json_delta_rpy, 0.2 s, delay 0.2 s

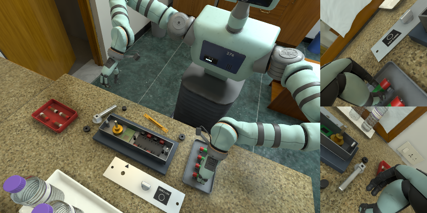R 487 -350 111, 0 0 -100, 99 -15 0, 24, tips 13 19 104, 20 55 105, 6 56 105. L 602 144 25, 0 0 -100, -99 -16 0, 3, tips 13 -29 104, 13 -51 105, 5 -37 58. Base. Camera 852 72 646, -56 -27 -79, -52 85 8

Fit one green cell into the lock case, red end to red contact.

{"right": {"grip": 0.19, "thumb": {"thumb_x": 0.0, "thumb_y": 3.4, "thumb_z": -0.5}, "index": {"index_x": 0.0, "index_y": -1.3, "index_z": -0.1}, "middle": {"middle_x": 0.0, "middle_y": -1.3, "middle_z": -0.5}}, "left": {"position": {"x": -0.2, "y": -13.7, "z": 27.5}, "rotation": {"roll": -0.1, "pitch": 3.9, "yaw": -11.9}, "grip": 0.00, "index": {"index_x": 0.2, "index_y": 1.2, "index_z": -0.1}, "middle": {"middle_x": 0.1, "middle_y": -0.1, "middle_z": -1.5}}}
